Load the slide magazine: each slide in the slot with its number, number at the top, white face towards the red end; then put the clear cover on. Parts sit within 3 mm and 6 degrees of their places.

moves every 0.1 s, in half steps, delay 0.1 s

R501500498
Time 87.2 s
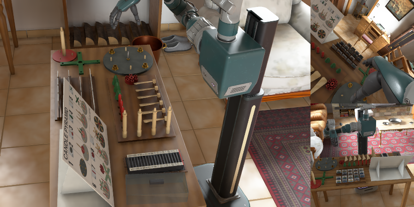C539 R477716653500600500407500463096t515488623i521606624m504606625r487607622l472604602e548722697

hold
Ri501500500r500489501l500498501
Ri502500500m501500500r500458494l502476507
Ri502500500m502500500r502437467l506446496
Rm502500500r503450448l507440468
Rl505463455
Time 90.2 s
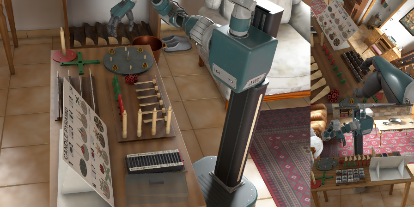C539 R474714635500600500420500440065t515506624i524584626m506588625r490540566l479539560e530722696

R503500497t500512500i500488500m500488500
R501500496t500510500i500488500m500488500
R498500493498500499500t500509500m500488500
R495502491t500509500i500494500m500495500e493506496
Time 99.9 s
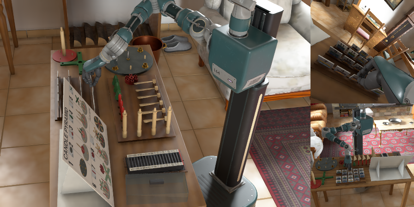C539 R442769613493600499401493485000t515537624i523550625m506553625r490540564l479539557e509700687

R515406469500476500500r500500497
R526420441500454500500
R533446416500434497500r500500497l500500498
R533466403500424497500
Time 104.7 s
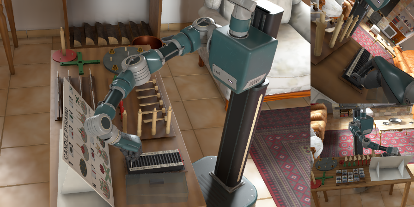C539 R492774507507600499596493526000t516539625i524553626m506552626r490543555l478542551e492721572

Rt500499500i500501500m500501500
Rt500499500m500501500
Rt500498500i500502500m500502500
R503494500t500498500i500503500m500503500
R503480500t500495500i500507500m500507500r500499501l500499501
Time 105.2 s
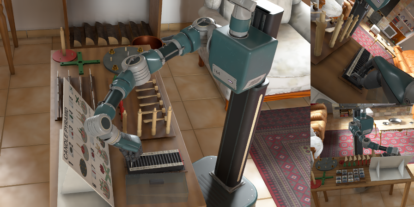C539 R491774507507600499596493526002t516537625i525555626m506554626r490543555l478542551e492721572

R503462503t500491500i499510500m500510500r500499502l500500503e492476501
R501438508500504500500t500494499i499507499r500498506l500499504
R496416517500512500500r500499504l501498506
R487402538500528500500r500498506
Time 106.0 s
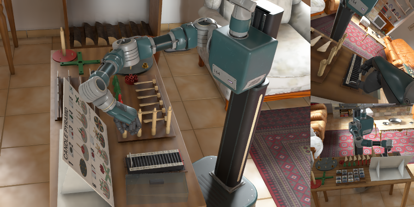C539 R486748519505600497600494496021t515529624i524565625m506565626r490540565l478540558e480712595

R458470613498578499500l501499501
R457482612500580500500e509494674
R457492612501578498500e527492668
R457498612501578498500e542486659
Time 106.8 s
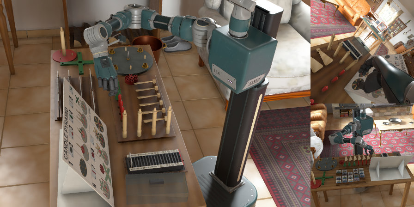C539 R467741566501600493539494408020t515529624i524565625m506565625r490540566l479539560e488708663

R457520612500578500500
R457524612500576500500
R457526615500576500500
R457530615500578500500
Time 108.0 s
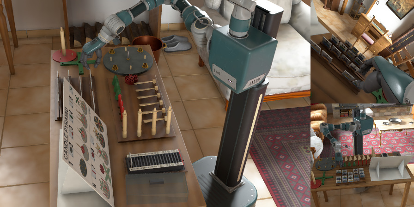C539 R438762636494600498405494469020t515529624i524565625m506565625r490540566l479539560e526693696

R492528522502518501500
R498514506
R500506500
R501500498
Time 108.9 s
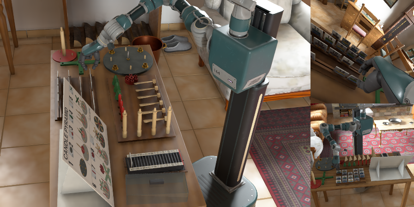C539 R435769642493600499402493484019t515530624i524564625m506564625r490540566l479539560e524694696

R501520498t500504500i500496500m500496500
R501514498t500504500i500496500m500496500
R503508500t500504500i500495500m500496500
Rt500504500i500495500m500495500
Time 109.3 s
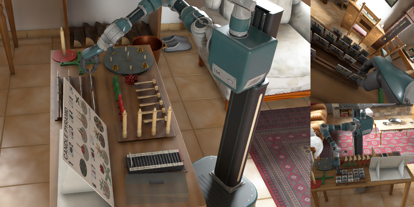C539 R435774642493600499402493484008t515535624i524558625m506558625r490540566l479539560e523695695

Rt500504500i500495500m500495500
R501492498t500504500i500495500m500495500
R501482498t500502499i500499499m500499499
R504464498t501507497i499498498m500498498r500500498l500501498
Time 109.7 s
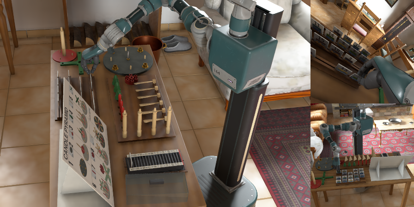C539 R435774642493600499402493484001t515538625i524553626m506554626r490540566l479539560e523695695

R504442495t501509496i499498498r500500497l501500497
R502422478500490500500t501508497m499497498l501500497
R504416454498476499500i499496499m499496498r500500497l501500497
R507428420498454499500r500500497
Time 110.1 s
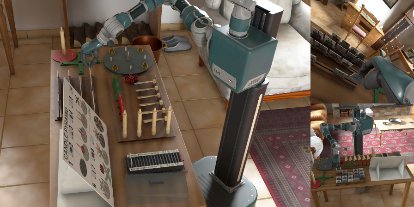C539 R436763640493600499402493482000t515540624i524554625m506554625r490540563l479539557e525693696

R508444393501438498500r500500497l500500498
R513458378500430500500r500500497l500500498
R515464375500426500500
R521468374500424500500m500497499r500501497l500501498
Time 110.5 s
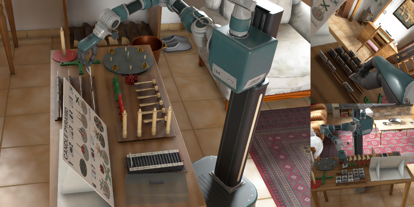C539 R437751620495600497417494445000t515539624i524553625m506554625r491540560l479539554e519696693

R525470375500424500500
R531472378500424500500
R535474379500424500500r499501499l500501499e422530431
R540478380500424500500e423524418
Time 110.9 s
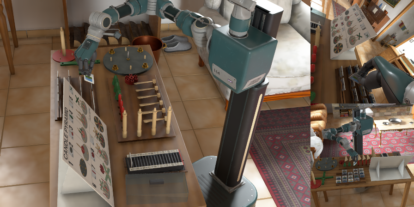C539 R442744595497600495457494410000t515539624i524553625m506554625r491541557l479540552e504703683

R543480382500424500500e424522406
R546484385500424500500r500501499l500501499e429522397
R550486386499424502500e436518390
R556490388500424500500e442512379
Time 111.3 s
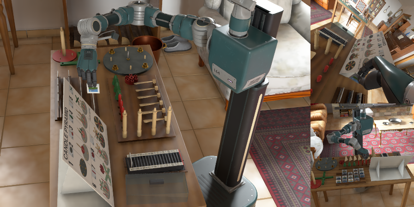C539 R450740570500600494511494401000t515539624i524553625m506554625r490542556l478541551e489708664

R559492391500424500500
R564496392500424500500
R568500393500424500500
R571504395500424500500
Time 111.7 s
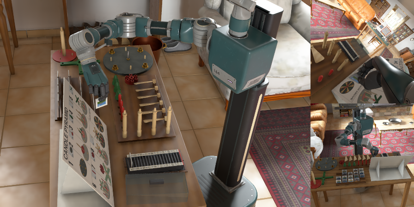C539 R462739547503600495562494422000t515539624i524553625m506554625r490542556l478542551e478710637

R575508396500424500500e499500351
R580518400500426500500e510492350
R582528404500428500500
R580544410500430500500
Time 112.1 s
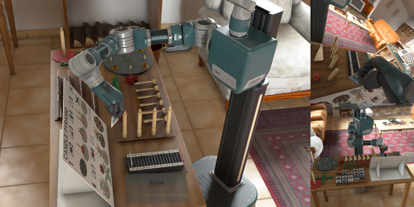C539 R477741526506600497594493466000t515539624i524553625m506554625r490542556l478542551e477710606

R576558420500436500500
R558566442500454500500e541506407
R536562465500472503500e529502443
R516548484499486502500e517504470
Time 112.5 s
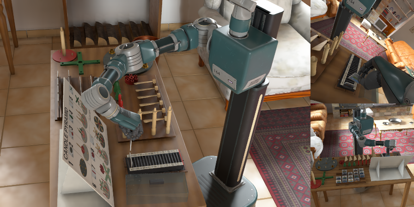C539 R492752509507600500599493509000t515539624i524553625m506554625r490542556l478542551e485712581

R509534495e510514485
R504518498
hold
hold
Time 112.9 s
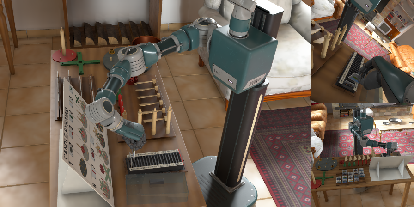C539 R494760507507600500598493516000t515539624i524553625m506554625r490542556l478542551e488714577

hold
R502500501t500506498m500496498r500501500
hold
hold
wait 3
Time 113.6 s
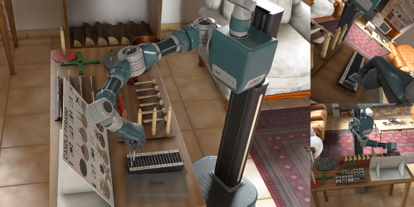C539 R494760507507600500599493516000t515539624i523553625m506554625r490543556l478542551e487714577

R503500503
hold
hold
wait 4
R503512500501494496500
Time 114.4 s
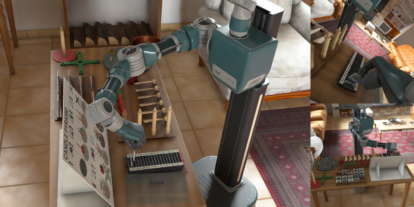C539 R494760508507600500599493515000t515539624i523553625m506554625r490543556l478542551e487714578

R503526500502492491500
R501534498502494494500
R503530500
R503528503
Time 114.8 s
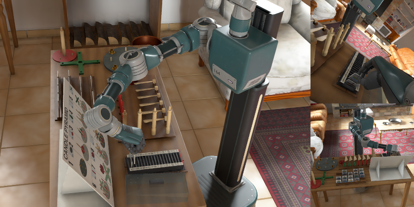C539 R494766507511599502597489519000t515539624i523553625m506554625r490543556l478542551e489717575

R503526503
R502520501
R503516500
hold
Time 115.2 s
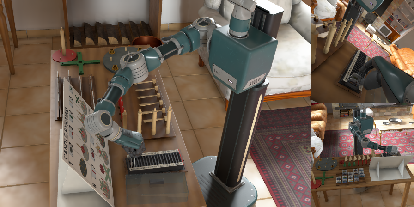C539 R494771508511599502598489519000t515539624i523553625m506554625r490543556l478542551e490719575

hold
hold
R503502500t500503499i500498499m500498499
Rt501500500i500499500m500499500
Rt500499500i500501500m500501500
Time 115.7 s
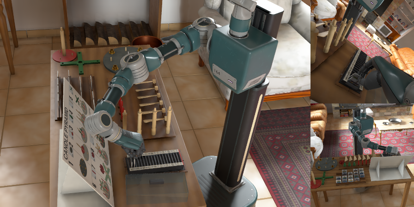C539 R494771508511599502598489519000t515539624i524553625m507554625r490543556l478542551e490720574

Rt500498500i500502500m500502500
Rt500497500i500503500m500503500
R502496501t500496500i500503500m500503500
R498484506500504500500t500490501i500508500m500508500r500500503l501498502
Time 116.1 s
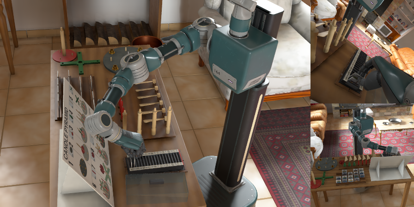C539 R494771508511599502598489519003t515538623i524556625m507556625r490543556l478542551e491720574

R487472513500512500500t500490501r500499504l500499503
R467460530500530500500t500495501i500506500r500497505l500498506e465484552
R448454548500546500500r500498505l500499504e454484587
R430452569499564502500r500500504e446488622
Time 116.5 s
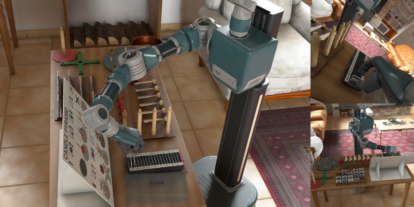C539 R491767510511599501599489510020t515529624i524563625m507564625r490541560l478540554e487718580

R423452584499574502500r500501503l500500502e453490645
R424456593500580500500r500500502e467490657
R431460593500580500500e484490655
R437464596500580500500r500499501l501500501e498486654
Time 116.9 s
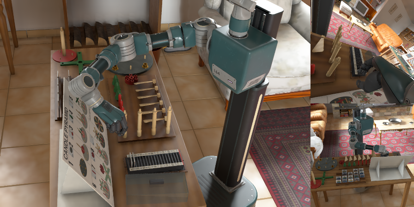C539 R474757527509600496591490460020t515529625i524564625m507564625r490541565l478540558e477715609

R441466599499580502500
R446470603502580501500r500500501
R449474606502580501500l500500501
R452476605500578500500
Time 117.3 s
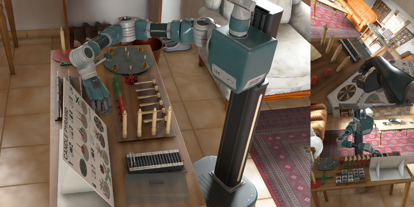C539 R461750547505600492555491417020t515529625i524565625m507564625r490540566l479539559e479712642

R453478607500578500500
R456482606502580501500
R459486609502580501500
R461490610500580500500
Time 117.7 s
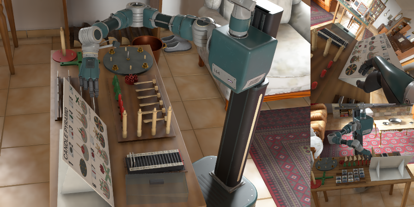C539 R451746569499600492500492400020t515529625i524565625m507564625r490540566l479539560e490707667

R461494610501580498500
R461502607501580498500
R459508606501580498500
R458516608500580500500
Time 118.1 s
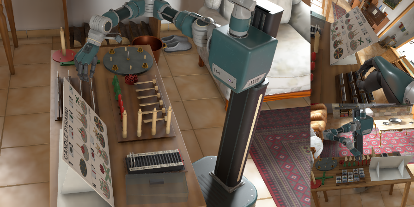C539 R441745592496600494446493416020t515529625i524565625m507564625r490540566l479539560e504703682

R456528606502578501500
R456550601503576500500
R456570591501570498500
R468578567500552500500
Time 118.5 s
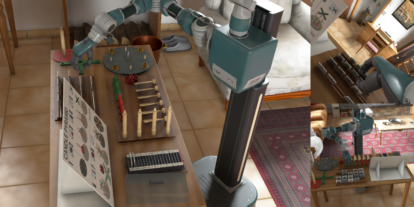C539 R432751614494600497409493458020t515529625i524565625m507564625r490540566l479539560e512700689

R481574539502532501500
R493558515502514501500
R499540504
R503518500500502500500
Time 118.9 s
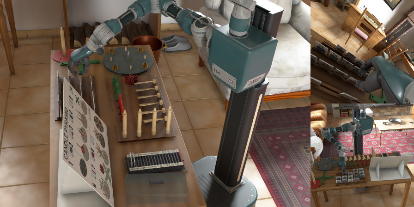C539 R426766624494600499402494484020t515529625i524565625m507564625r490540566l479539560e511701688

R503506500
R503500500
hold
hold
R503510500t500504500i500498500m500498500
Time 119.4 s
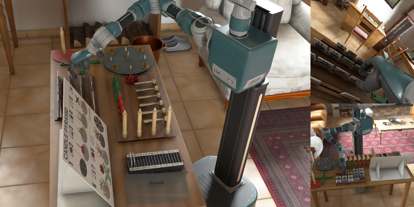C539 R426769624494600499401494485020t515529625i524565625m507564625r490540566l479539560e510701687

R503520503t500506500i500495500m500495500
R503524503t500506500
R503520500t500505500i500495500m500495500
R503512500t500505500i500495500m500495500
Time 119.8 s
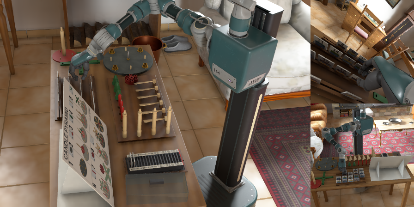C539 R426772625494600499401494484011t515534625i524561625m507560625r490540566l479539560e510701687

R503506500t500505500i500495500m500495500
Rt500505500i500495500m500495500
Ri500495500m500495500
R503492500t500504498i499499499m499499499
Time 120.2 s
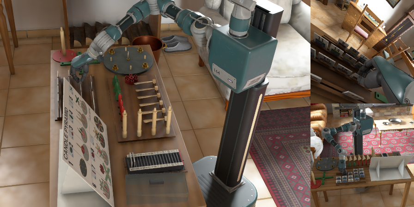C539 R426774625494600499401494484001t515539625i524555626m507555626r490540566l479539560e509702687

R503484500t501509497i499498499m499498498r500500498l500500498
R503462500t501512496m499497498r500500497
R504440495t501510497i499497499m500496498l501500497
R512418479i499495498m500495498r500500497
